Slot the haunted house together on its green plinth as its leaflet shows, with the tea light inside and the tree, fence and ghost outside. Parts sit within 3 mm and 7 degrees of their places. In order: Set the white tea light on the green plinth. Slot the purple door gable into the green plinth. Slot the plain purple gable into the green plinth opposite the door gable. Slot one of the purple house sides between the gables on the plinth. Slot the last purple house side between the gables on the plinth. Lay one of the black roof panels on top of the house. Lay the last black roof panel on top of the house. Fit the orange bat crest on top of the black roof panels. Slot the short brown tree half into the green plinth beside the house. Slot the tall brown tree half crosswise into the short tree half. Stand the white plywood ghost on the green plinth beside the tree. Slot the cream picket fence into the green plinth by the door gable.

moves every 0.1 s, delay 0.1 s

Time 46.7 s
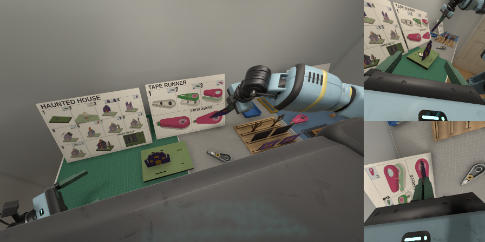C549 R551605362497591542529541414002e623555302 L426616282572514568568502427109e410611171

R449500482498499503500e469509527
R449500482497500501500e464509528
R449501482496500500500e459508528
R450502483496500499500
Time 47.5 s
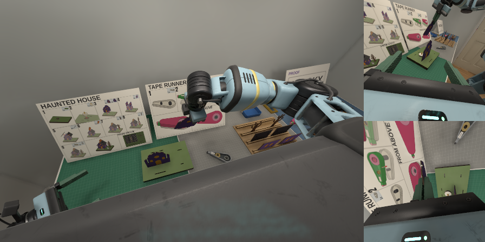C549 R504606345500595530529529409002e581562327 L426616282572514568568502427109e410611171

R451505482493501493500
R451506482492502492500e436487508
R452507482492502491500e435476504
R453508483492502490500e435482497
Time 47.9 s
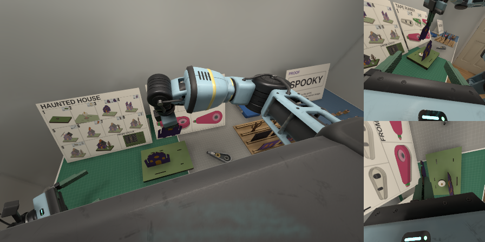C550 R482609337513597519529514405002e553557330 L426616281572514568568501427109e410611171

R457511483492502490500e438488490
R467517487494501493500e452497488
R479521493497501496500
R491524497
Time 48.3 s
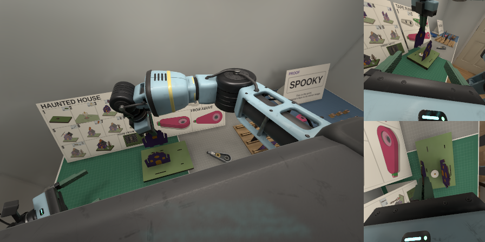C549 R468616331525596509528502404002e532556326 L426616282572514568568502427109e410611171

R498521499
R500515500
R500509500
R500505500
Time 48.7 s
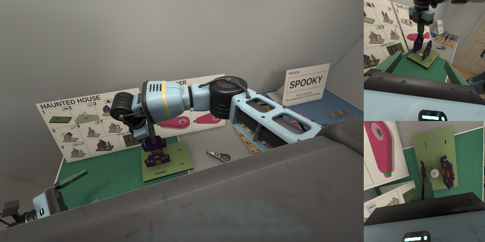C549 R467623331525597509528502404002e530559324 L426616282572514568568502427109e410611171

hold
R500501500
hold
hold
R500500500500500499500
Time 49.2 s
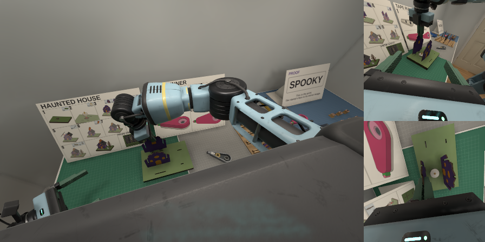C549 R467624331524597509528502404002e530560324 L426616282572514568568502427109e410611171

hold
hold
hold
R501502501499500500500
R502504501498500500500
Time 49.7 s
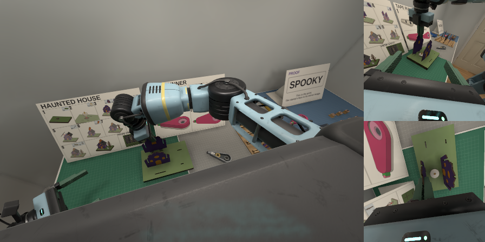C549 R467624331525596509528502404002e530560324 L426616282572514568568501427109e410611171

R501504501
R500503500
R500503499
R500504500
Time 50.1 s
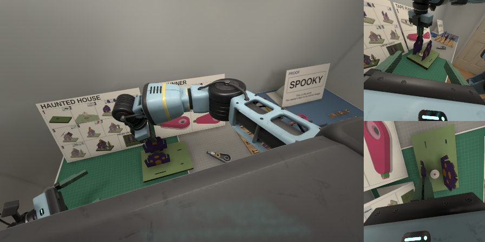C549 R467626331525596507528500404002e530561324 L426616282572514568568502427109e410611171

R500504500
R500505500
R500505500
R500504500
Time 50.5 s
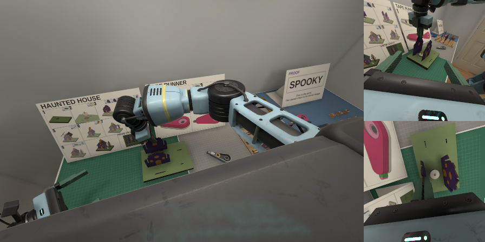C549 R467627331525596507528500404002e530562324 L426616282572514568568502427109e410611171

R500502500
hold
hold
hold
R499500500500501500510
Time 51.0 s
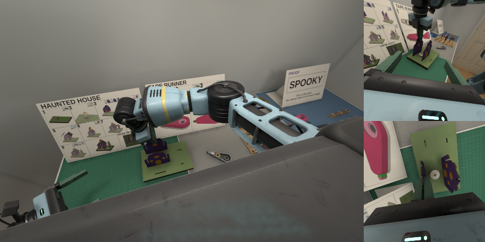C549 R467628331526596508528500404002e530562324 L426616282572514568568502427109e410611171

R499500500500501500506
R499498500500500500500
R497488500
R494476499
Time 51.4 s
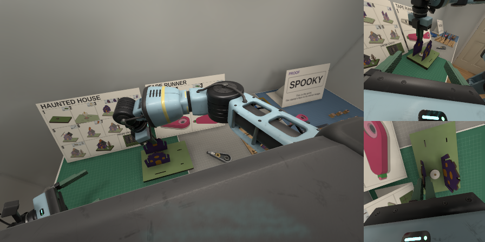C549 R467628331526596507527500404007e529561323 L426616282572514568568501427109e410611171

R491467497
R492465497
R500469498501499502500
R512477501503499505503
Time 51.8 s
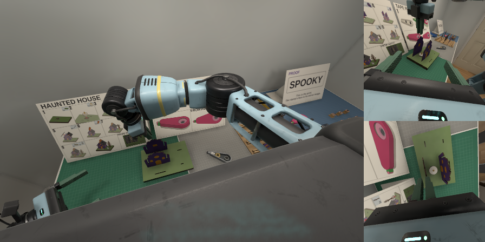C549 R464615330526596508527500404007e527555324 L426616282572514568568502427109e410611171

R529487504505499509500
R543496506506499512503
R550501506507498513500
R552503506507498512504
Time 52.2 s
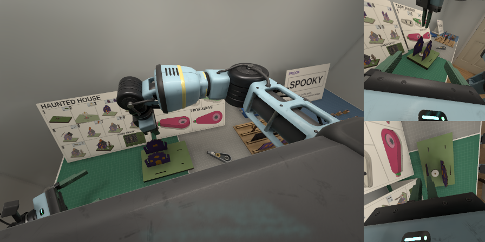C550 R478609332510598517528513405013e554552331 L426616282572514568568501427109e410611171

R552504505506498509500
R552504506505499507503
R553504507504499506500
R554505507504499505504
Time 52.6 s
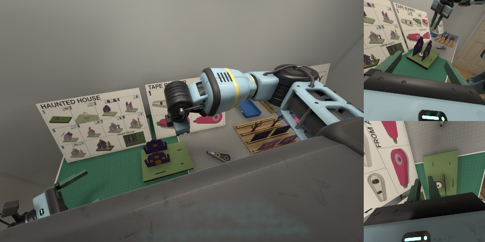C549 R501610335496597526528526408020e584554327 L426616282572514568568501427109e410611171

R555505506
R555504506502500500503
R555504506
R555505505500501498500
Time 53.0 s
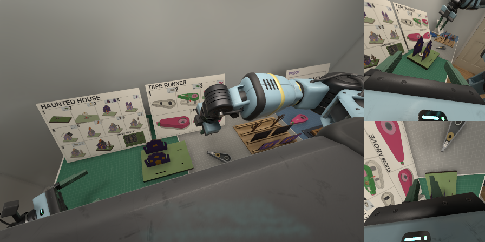C549 R525612338492595530528531409027e609553315 L426616282572514568568502427109e410611171

R555505504499501496500
R556504503499501495500
R556504501498501494500
R557504500497501493500
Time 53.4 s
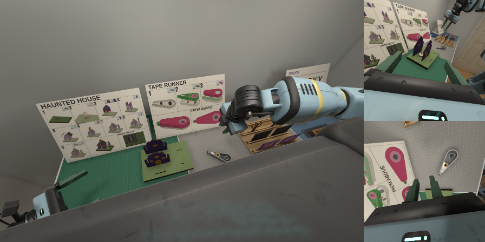C549 R550614339498596529528528408027e626551299 L426616282572514568568502427109e410611171

R558504498496502493500
R557504496496502493500
R556504494495501492500
R556505493494501492500
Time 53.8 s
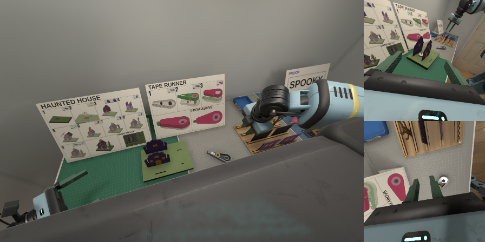C549 R575616338509597523529520406027e636548284 L426616282572514568568502427109e410611171

R556508493493502491500
R555511493493502492500
R546518495494501494500
R535524497496501495500
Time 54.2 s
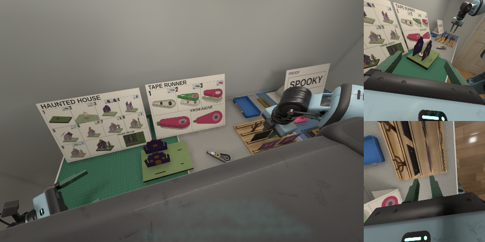C549 R597619336520597514529508405027e639546275 L426616282572514568568501427109e410611171

R522525500
R510521502499500499500
R503514501
R501507501
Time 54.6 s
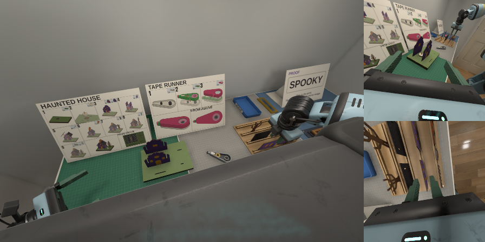C549 R607629335524597510528503404027e639547275 L426616282572514568568501427109e410611171

hold
hold
hold
R502510502501500499500
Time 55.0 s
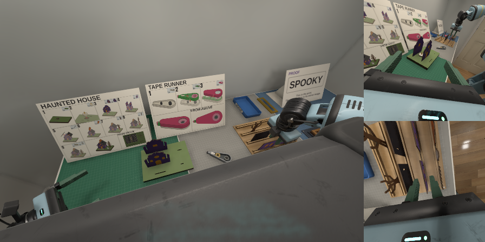C549 R608631336524597510528503404027e639547275 L426616282572514568568502427109e410611171

R505520504
R505523504
R505520503
R503511501
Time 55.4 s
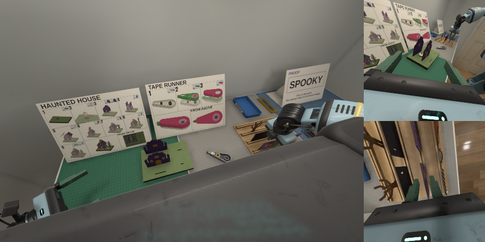C550 R610640337525596510528503404027e638549278 L426616282572514568568501427109e410611171

hold
R500500500
R500500500500500500473
hold
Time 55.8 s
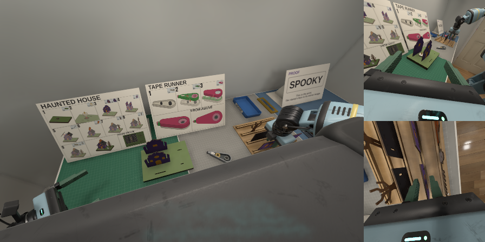C549 R610641337525596511528503404027e638549279 L426616282572514568568502427109e410611171

hold
hold
hold
hold
R500490500
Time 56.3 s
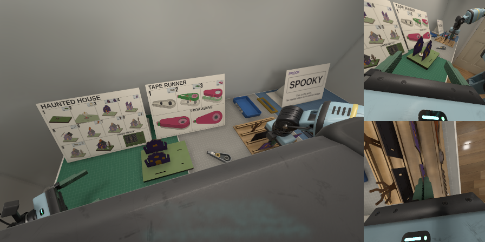C549 R610641337525596510528503404002e638549279 L426616282572514568568502427109e410611171

R499478501
R496467501501499500500 L500500500
R491461502501497501500
R482457504502494502500
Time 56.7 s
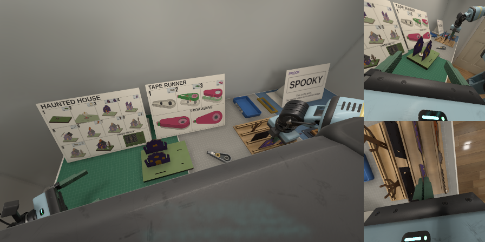C549 R609630337525596512529504404002e639546274 L426616282572514568568502427109e410611171

R472457506503492503500
R462463508503489503500
R455470509504486504500
R450476510505485504500
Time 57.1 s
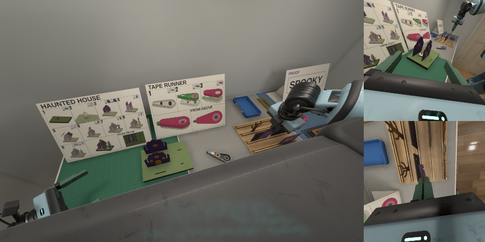C549 R595613340518596519543510410002e639546277 L426616282572514568568502427109e410611171

R447480509505484504500
R446483508504484503500
R446485507504484503500e483504532
R445488505503483503500e481502533
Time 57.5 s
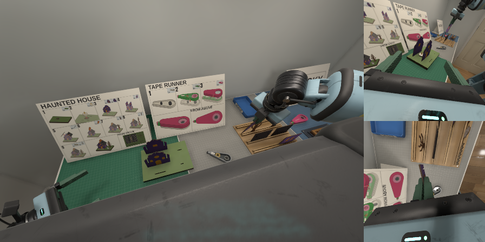C549 R572604344507595529562519424002e633548289 L426616282572514568568501427109e410611171

R444489502503483503500e478502534
R444491499503483502500e475503534
R444492498502483501500
R444492496502483501500
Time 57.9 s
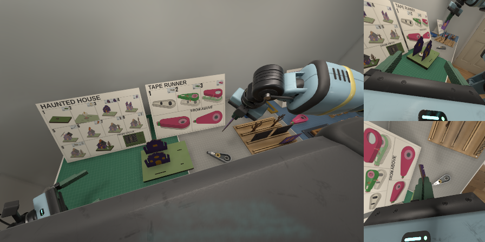C550 R547599344496594534579524443002e621549304 L426616282572514568568502427109e410611171

R445495493502484501500
R445495490502484500500
R445495488501484499500e458499531
R445496487501483498500
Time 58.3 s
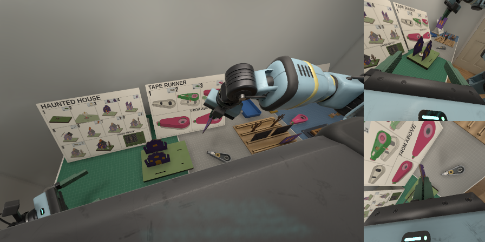C549 R523597341488593534590525465002e604550319 L426616282572514568568502427109e410611171

R447497486501484498500
R448497485501485497500
R448498484500485496500
R448500483500485495500
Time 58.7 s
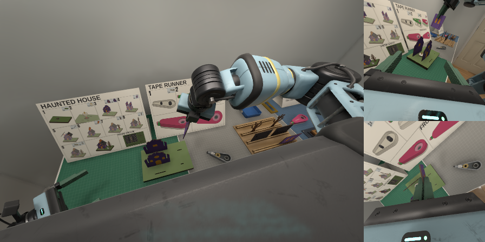C549 R499595334484593532597520488002e581550329 L426616282572514568568502427109e410611171

R448501483500485494500
R448502484500485493500
R449504484500486492500
R451508485499486492500
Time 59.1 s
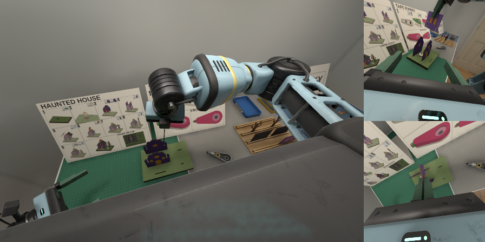C549 R477596327488595528599510510002e555548331 L426616282572514568568502427109e410611171

R455514486499487493500
R468521490500491495500
R481527494500495497500
R492527498
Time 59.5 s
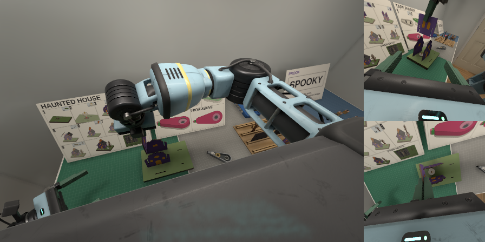C549 R460603321493596526597500526002e537551328 L426616282572514568568501427109e410611171

R499523500500499500500
R501516500
R501510500
R500504500
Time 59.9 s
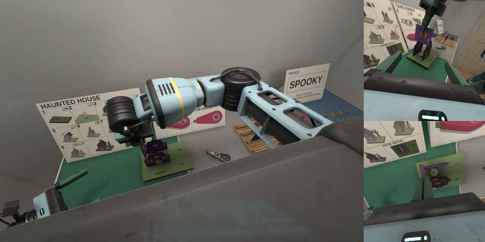C549 R459612321493596526596499527002e537555327 L426616282572514568568502427109e410611171

R500502500
hold
R500501500
hold
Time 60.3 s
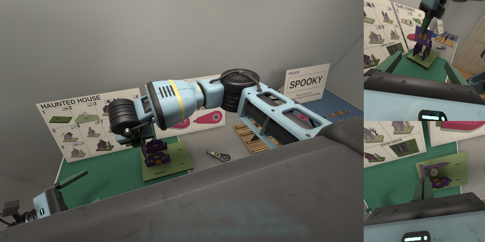C549 R459613321493596526596499527002e537555327 L426616282572514568568502427109e410611171

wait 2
R499501501
R498503501500500501500
hold
R500502501
R500503500
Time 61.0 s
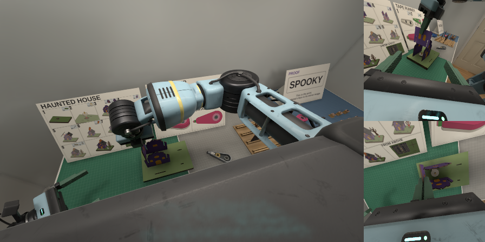C549 R458614321492596526596500527002e537556327 L426616282572514568568501427109e410611171

R500505500
R500507500
R500510500
R500513500
